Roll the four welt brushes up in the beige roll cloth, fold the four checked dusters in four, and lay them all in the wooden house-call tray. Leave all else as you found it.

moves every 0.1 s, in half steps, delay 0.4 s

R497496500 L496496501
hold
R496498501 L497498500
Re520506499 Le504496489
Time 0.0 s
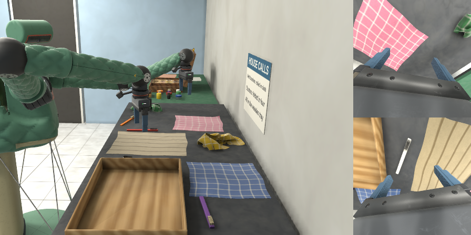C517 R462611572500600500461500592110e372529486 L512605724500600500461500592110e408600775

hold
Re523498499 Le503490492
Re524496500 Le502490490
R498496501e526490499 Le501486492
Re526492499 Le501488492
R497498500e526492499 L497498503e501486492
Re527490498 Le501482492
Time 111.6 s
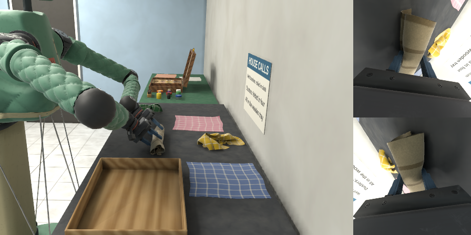C517 R478639600575563521436577500045e439562471 L479639632575563480564424501045e419592767

hold
hold
hold
hold
hold
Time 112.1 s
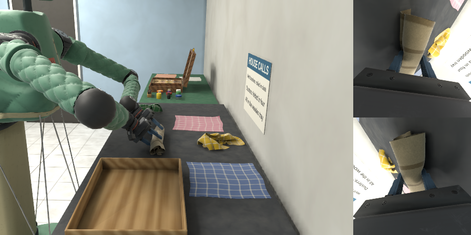C517 R478639601575563522436577500045e439562471 L479639633575563480564423500044e419592767

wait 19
R499498498500500506500 L502500499498500507500
R502500499499500514500 L504502499499500514500
R504502499500500521500e512470508 L506500500499500520500
R506504500500500527500 L506502500500500524500
R506504500499500530500 L507502502501498528500e527472492
R506504500501500531500 L506502500501498531500
R504504499499500530500 L507502499501500531500
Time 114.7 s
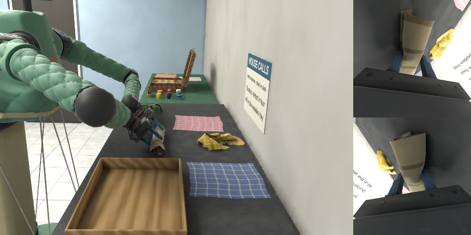C517 R479640600569569521429571500045e440558471 L480640632569569479571429500044e421590767

R504502499499500530497 L504504499499500530497
R503502500499500530500 L503502500499500530500
R503502500499500530500 L502502499499500530500
R503504500499500530497e516472515 L504502499499500530497
R503504500499500530500 L503506500499500530500
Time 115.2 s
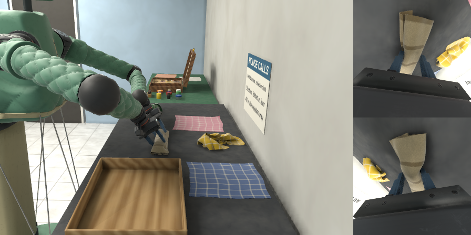C517 R481642600548585521413550500043e442550472 L482642633549585480587450500042e426583766

R501504502501500528497 L503504500501500528497
R501504502501500526500 L500502500500500524500
R500506500500500521497 L500500500499500520497
R498510501499498517500 L500500500500500516500
R496510501501498510497e509502513 L500500500499500508497
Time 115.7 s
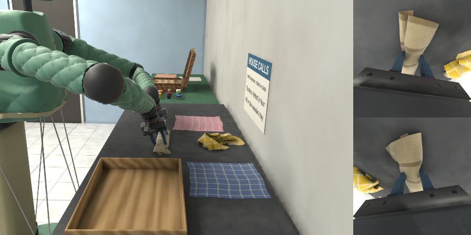C517 R482642600525594521403526500035e445543474 L483643633525595480597475501034e430580763

L500500500500500503500
hold
L497498500
hold
hold
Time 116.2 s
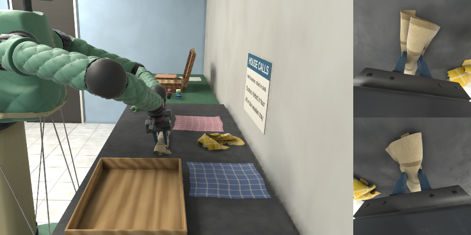C517 R483642601515597521401515500031e446540476 L483643632514597479599486501028e432579762

R494512500498500504524 L497498500500500500527
R494512500500500506534 L497498500500500503537
R494512500500500506500 L497498500501500504500
R496508498499500508522 L497498500501500504540
R496508498499500508500 L497496500500500506520
R496506498499500508500 L497494500500500506500
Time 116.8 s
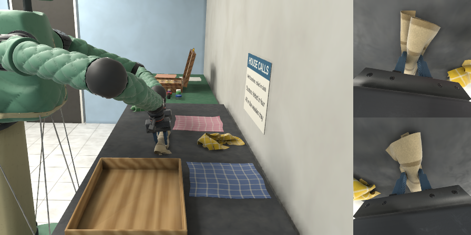C517 R483642601514597521401514500053e447540476 L483643633513597479599487501034e432579762

R495500497499500508500 L498488501500500506500
R493490495498500510500 L498480501502500506500e512488495
R495478494498500510500 L498470504504500507500e516482491
R498464494497500508504 L498460504504500507503e515480495
R498456491497500508500 L497454505502500506500e512480495
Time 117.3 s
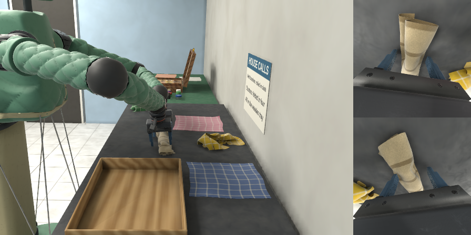C517 R483642600509597521400509500075e447540476 L483643633508597479600492501075e433579761

R498454491495500507505 L495454507502500506500
R496462493497500505500 L497460505502500506500
R496472495498500504500 L498472504502500506500
R499484496 L498484501
L498494501500500500505
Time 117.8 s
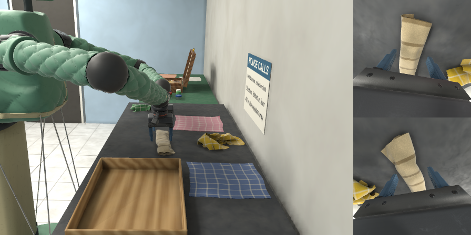C517 R483633599502598518400502500080e446534476 L483633634503598482600497501078e435573761

hold
hold
hold
L497498500500500500497
hold
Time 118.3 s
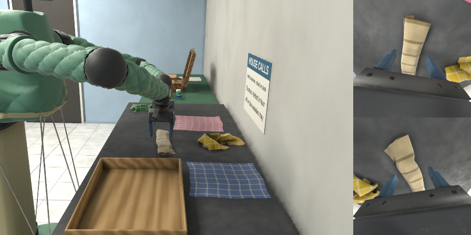C517 R483630598500598518400500500080e446533475 L483630635500598482600500501079e436571761

hold
hold
hold
hold
hold
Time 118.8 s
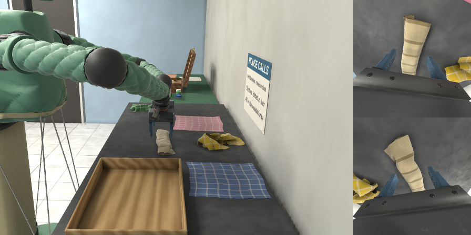C517 R482630598500598518400500500080e446533475 L483630635500598482600500501080e436571761

R507492483499500498494 L504494486503500500494
R515486466497500500488 L509492471503500500488
R523482448496500501500e484486479 L513492457503500500500
R527482437496500501493 L516492449503500500493
R534478426494500500500 L520492440504500499500
R535480419494500500494 L523492435504500499494
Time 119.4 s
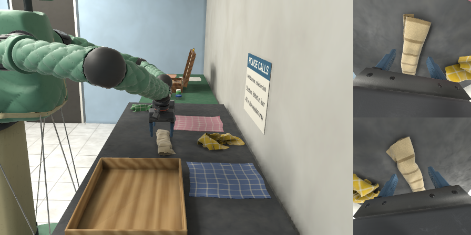C517 R484629595500599517400500500069e444532473 L484629632500599484600500501069e438571758

R537480418494500500500e472486468 L525492431504500499500
R537482415494500500494 L526492430504500499494
R537484415493500498500 L526494430506500500500
R534490417494500500497 L528494428504500499497e544498417
R531494420494500500500e481498482 L529496430504500499500
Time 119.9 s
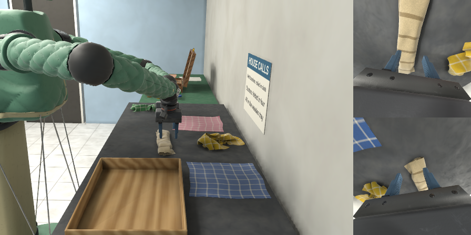C517 R493625575500599513400500500056e436528463 L490628616500599487600500501056e448572743

R533496413494500500497 L532498427504500499497
R535498409494500500500 L534500423504500499500
R532506403493500501496 L534504417506500500496
R535504400492500499500e481504485 L539502411506500500500
R536506398493500498497e484504488 L540504409506500498497e530502382
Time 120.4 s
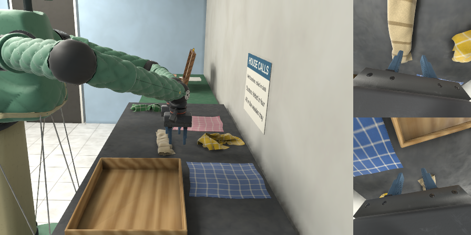C517 R503622553500600508400500500044e428525455 L498628597500600492600500500044e459570722

R534506405494500500500e488510489 L537506415506500498500e522498385
R530504410494500500497e492510494 L540500418504500499496e515490386
R524510418e497514497 L534508426504500499500
R521510429496500498496e499512498 L530508437503500497497
R517510446 L522510449502500499500
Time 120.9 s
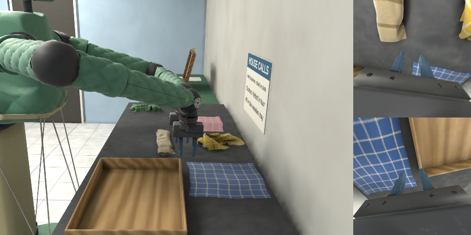C517 R513625526500600503400500500037e420526448 L509630574500600497600500500037e466570695

R511510461497500500500 L517510461
R506514476 L512512474
R501520486 L508516482
R498528491 L505520488
R499532493 L505522488
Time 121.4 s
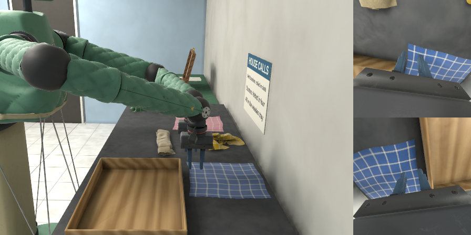C517 R518629509500600501400500499030e417528446 L516633558499600500600501501030e468569675

R499534493 L505522490
R500532494e522516516 L503520492
R497526497 L502516496
R498514501 L499510498
R497508500 L497504500
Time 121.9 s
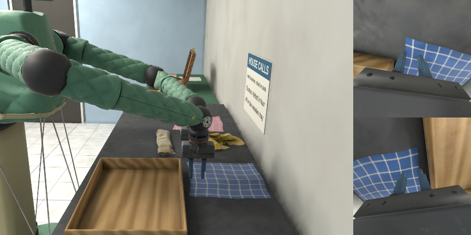C517 R519636506500600500400500499030e417532446 L518639553499600500600501500030e467572669

hold
hold
hold
hold
hold
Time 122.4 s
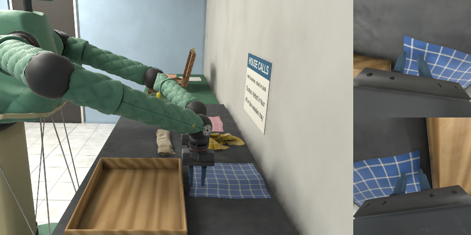C517 R519641505500600500400500499030e418533447 L519642552500600500600500500030e466573668

R498494504 L498496504
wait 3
R496504498 L494504502
R495510494 L491510502
R493514492 L491514502
R493514492 L493512501
R495512497 L494510502
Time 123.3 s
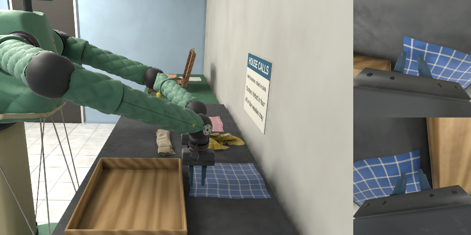C517 R519641505500600500400500499030e418533447 L519642552500600500600500500030e466573668

R496508501 L497506503
R498504504 L500504503
L498502501
R498502501
hold
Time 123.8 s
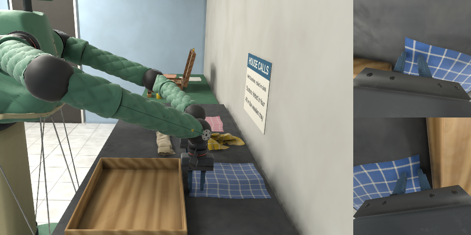C517 R518646503500600500400500500030e418535447 L518646553500600500600500500030e465576668

hold
R498500501499500498494 L500502503502500499494
R501500502499500498490 L501502502502500499490
L503502503
R501500502500500500494 L504502502500500500494
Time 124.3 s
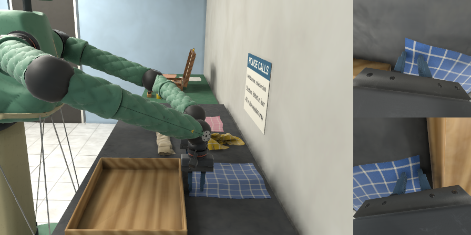C517 R518646503500600500400500500030e418535447 L518646553500600500600500500030e465576668

R503500500
R504500502500500500495 L503502503500500500494
L504502505
R503500503499500498497 L505502503499500498497
R504500502
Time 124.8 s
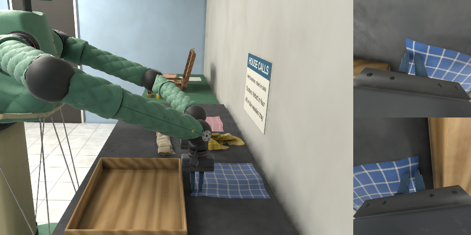C517 R519646503500600500400500500015e419535447 L519646552500600501600500500015e465576667

R504500502500500500495 L503502503500498500495
L503502503
R501502502 L503502503500500500500
hold
hold
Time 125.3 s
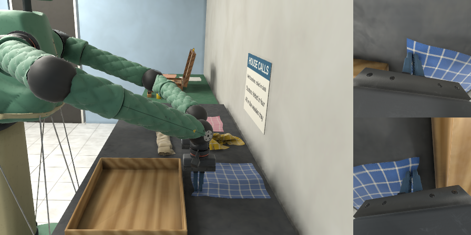C517 R520646503500600500400500500000e419536448 L520646552500600500600500501000e465576667

L500502503
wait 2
R497496503 L500496503
R497490503 L500492503e501494483
R497486503 L500488503
R497484503500500500518 L497484503500500500518
R498486501e516500512 L497488503
R501492502499500498537 L501492502499500498537
